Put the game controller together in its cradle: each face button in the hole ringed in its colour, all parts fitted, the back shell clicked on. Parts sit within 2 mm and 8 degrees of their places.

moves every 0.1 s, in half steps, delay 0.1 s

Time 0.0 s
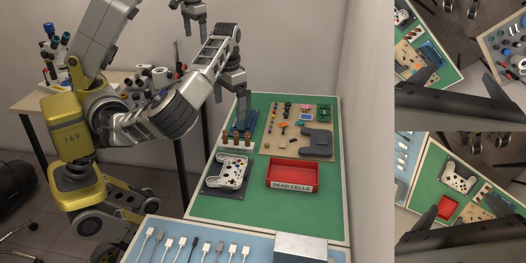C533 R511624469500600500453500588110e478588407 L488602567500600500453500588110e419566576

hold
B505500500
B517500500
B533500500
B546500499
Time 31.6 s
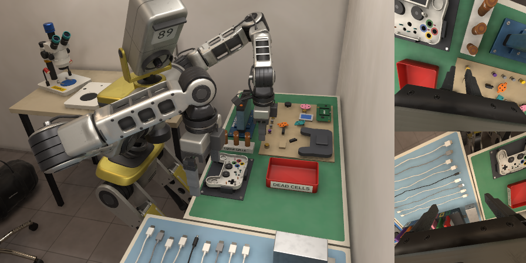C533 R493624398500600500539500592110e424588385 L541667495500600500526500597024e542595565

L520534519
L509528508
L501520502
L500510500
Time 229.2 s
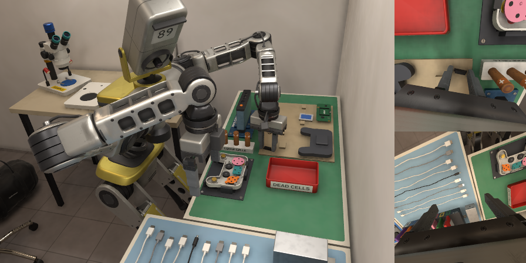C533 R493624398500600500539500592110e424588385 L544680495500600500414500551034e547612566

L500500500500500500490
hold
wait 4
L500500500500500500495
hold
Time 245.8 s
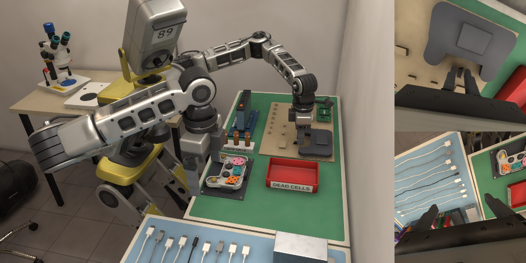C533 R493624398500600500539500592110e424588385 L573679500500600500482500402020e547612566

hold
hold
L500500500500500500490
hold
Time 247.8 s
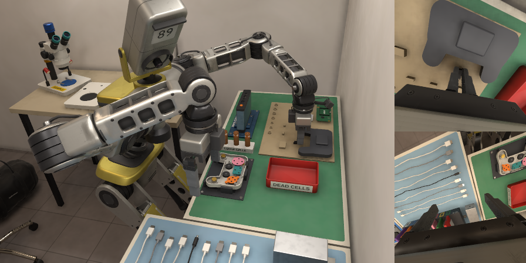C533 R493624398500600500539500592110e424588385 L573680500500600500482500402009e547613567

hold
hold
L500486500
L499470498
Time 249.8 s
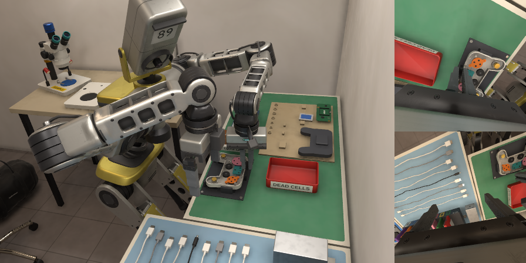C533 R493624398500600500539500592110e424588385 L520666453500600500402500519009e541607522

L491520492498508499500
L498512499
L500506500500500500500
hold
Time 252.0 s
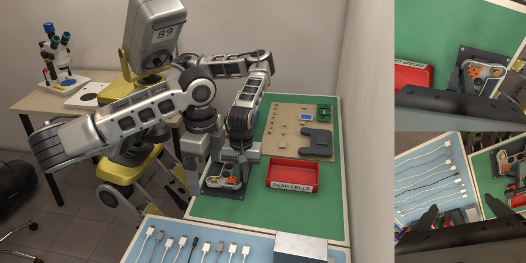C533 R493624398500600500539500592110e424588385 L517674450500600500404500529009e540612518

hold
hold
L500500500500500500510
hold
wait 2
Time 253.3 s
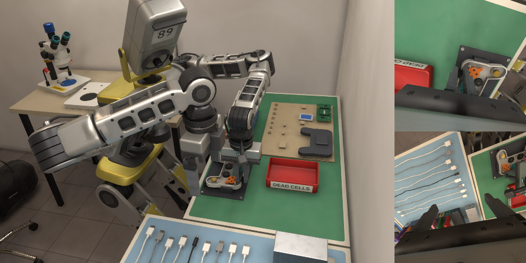C533 R493624398500600500539500592110e424588385 L517675450500600500404500529013e540612518

L500490500
L501480504
L505468509
L514458525
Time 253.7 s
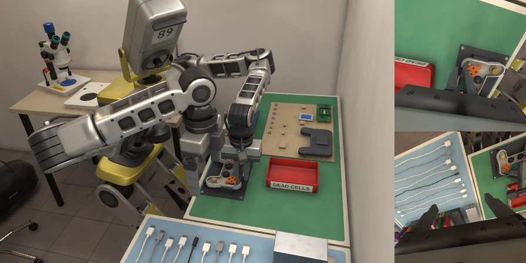C533 R493624398500600500539500592110e424588385 L517672451500600500404500529013e540611518

L528456550
L543460573500500500535
L557468589
L567474596
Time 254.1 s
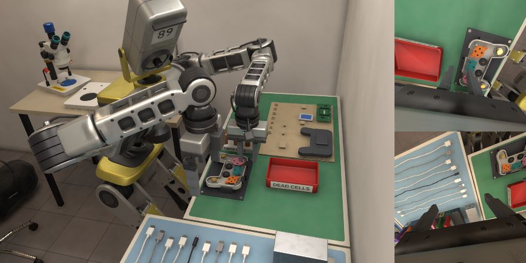C533 R493624398500600500539500592110e424588385 L526662465500600500404500529048e545606535

L570480600
L572486599
L576490596e498502603
L579494595
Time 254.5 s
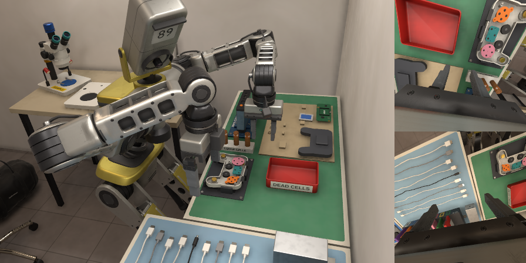C533 R493624398500600500539500592110e424588385 L540659484500600500404500529048e547606553

L579496593
L581500592
L585500591
L586502591
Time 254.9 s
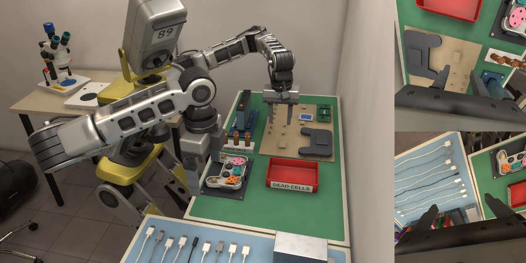C533 R493624398500600500539500592110e424588385 L557658503500600500404500529048e545609572

L585504587
L587508586e483508541
L588510584
L590512583
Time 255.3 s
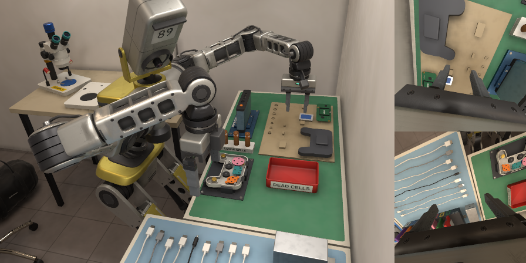C533 R493624398500600500539500592110e424588385 L575659522500600500404500529048e541612584

L590518581
L593522578
L594526576
L585532566
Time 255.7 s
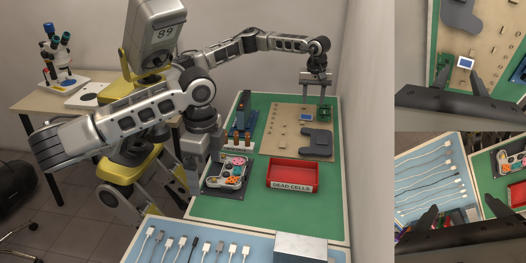C533 R493624398500600500539500592110e424588385 L595663539499600500404499529048e540615587

L568536550
L548536533
L529534518
L514526506
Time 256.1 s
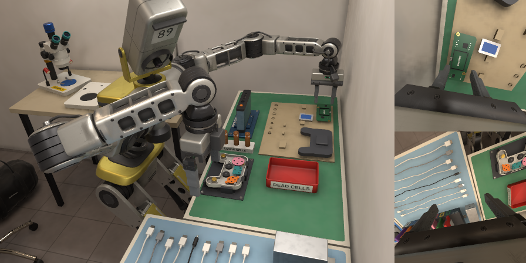C533 R493624398500600500539500592110e424588385 L608671550499600500404500529048e543618582

L506518500
hold
L499504498
hold
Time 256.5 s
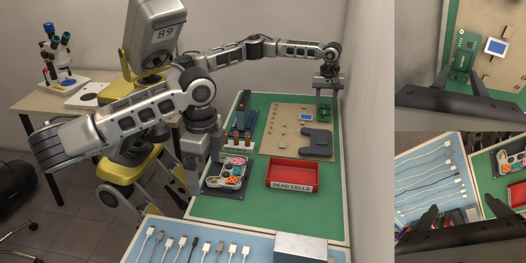C533 R493624398500600500539500592110e424588385 L609674550500600500404500529048e544620581

hold
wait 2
L500504500
L498510501
L498514501
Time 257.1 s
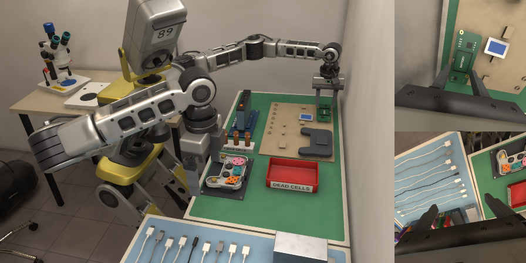C533 R493624398500600500539500592110e424588385 L609675550500600500404500529048e544620581

L500514500
L500512500
L500510500
L500508500
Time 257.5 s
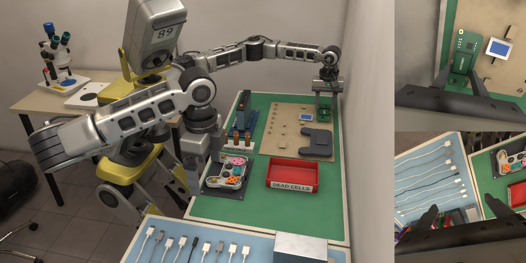C533 R493624398500600500539500592110e424588385 L609678550500600500404500529048e544621581

hold
hold
L500500500500500500490
hold
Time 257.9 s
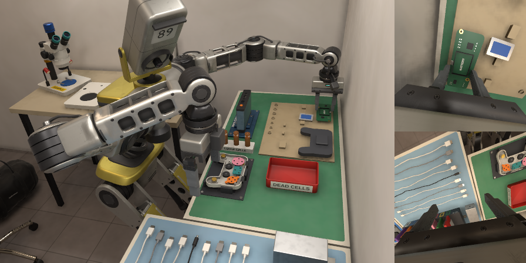C533 R493624398500600500539500592110e424588385 L609678550500600500404500529048e544621581

hold
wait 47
L500500500500500500496
hold
L500500500500500500496
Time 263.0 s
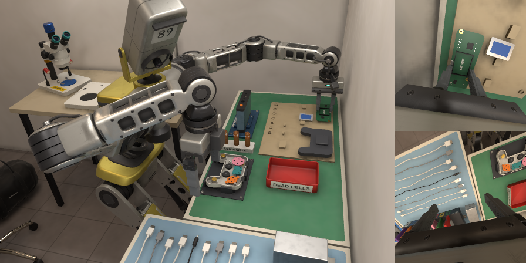C533 R493624398500600500539500592110e424588385 L609678550500600500404500529038e544621581

hold
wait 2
L500486500
L498472501
L490452495
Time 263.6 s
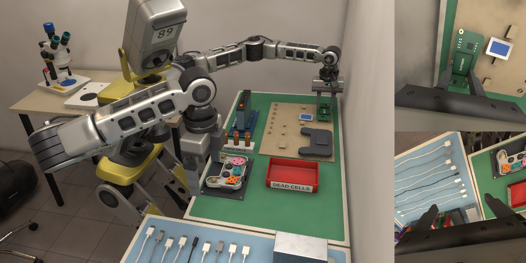C533 R493624398500600500539500592110e424588385 L609676550500600500404500529037e544621581

L477438486
L451430469e486466523
L425432454
L407446443
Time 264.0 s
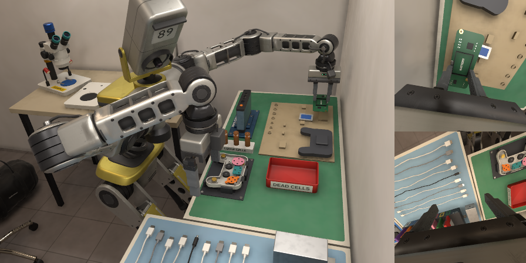C533 R493624398500600500539500592110e424588385 L601663545501600500404501529037e542616584

L401460436
L399470431
L399478429
L400484426e503482489
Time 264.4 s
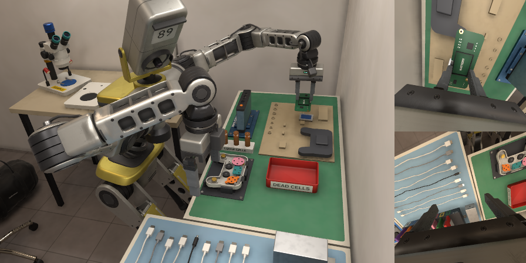C533 R493624398500600500539500592110e424588385 L580655532501600500404501529037e538612589

L401490422
L402494419
L402498419
L403502417
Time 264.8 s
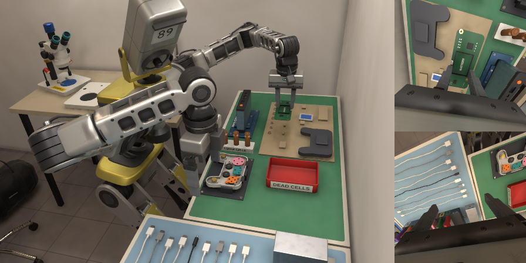C533 R493624398500600500539500592110e424588385 L560653516501600501404501529037e540609585

L405506416
L409510415e520478423
L410512412e517476413
L414516411e514482404
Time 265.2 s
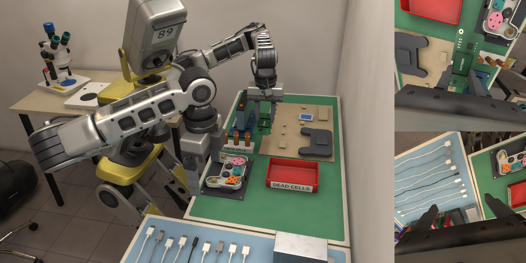C533 R493624398500600500539500592110e424588385 L537655496501600501404500529037e545604567

L416520411e510488396
L420528410e504496390
L424534410e496500390
L439540425
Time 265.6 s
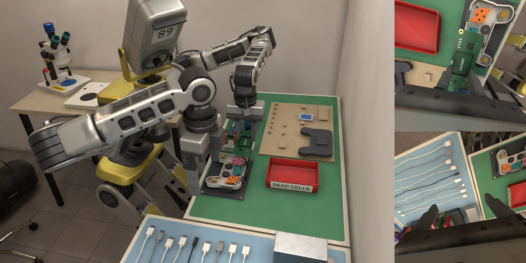C533 R493624398500600500539500592110e424588385 L520660477500600501404500529037e546602543

L457542442498502501500
L477540465
L488534483
L496522493
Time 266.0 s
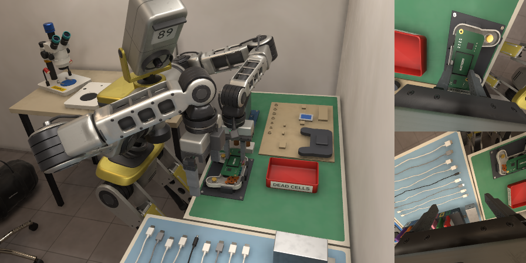C533 R493624398500600500539500592110e424588385 L514668468500600500405500530037e545605533

L499514498
hold
hold
hold
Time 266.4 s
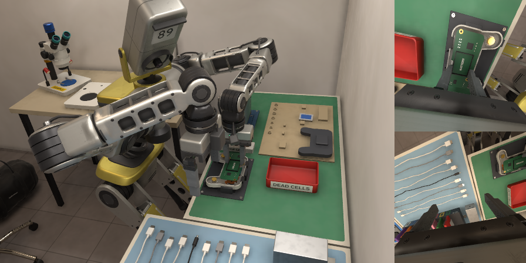C533 R493624398500600500539500592110e424588385 L513671468500600500405500530037e545607532

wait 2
L502504499
L502508499
L500510500500498500500
L499508498
L499508498
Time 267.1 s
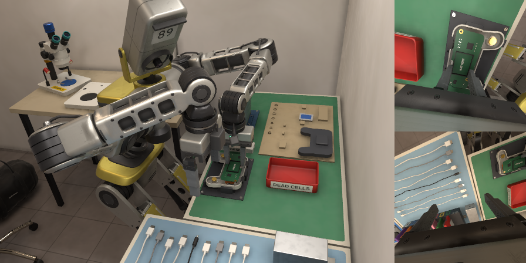C533 R493624398500600500539500592110e424588385 L514672468500600500404500529037e545607532

L500506500
hold
L502504499
hold
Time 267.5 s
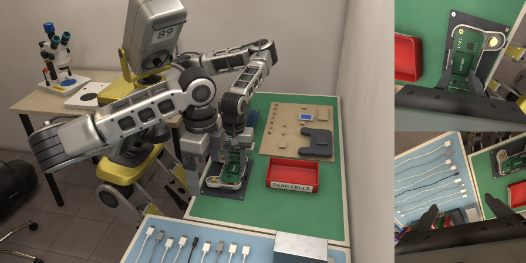C533 R493624398500600500539500592110e424588385 L513673468500600500404500529037e545608532

hold
hold
L500502500
L500504500
L500504500500502500500
